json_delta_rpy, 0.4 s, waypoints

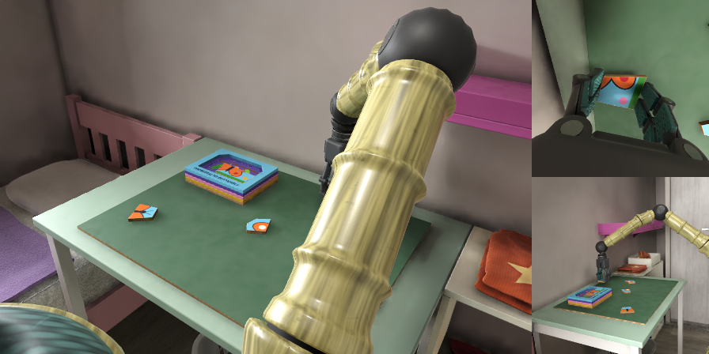R 845 -462 50, 0 0 -100, -63 78 0, 63. Camera -114 -228 619, 87 -4 -49, -3 -100 2

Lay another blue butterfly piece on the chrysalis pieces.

{"arm": {"position": {"x": 32.7, "y": 88.8, "z": 50.0}, "rotation": {"roll": 0.2, "pitch": 0.3, "yaw": 0.0}, "grip": 0.54}}
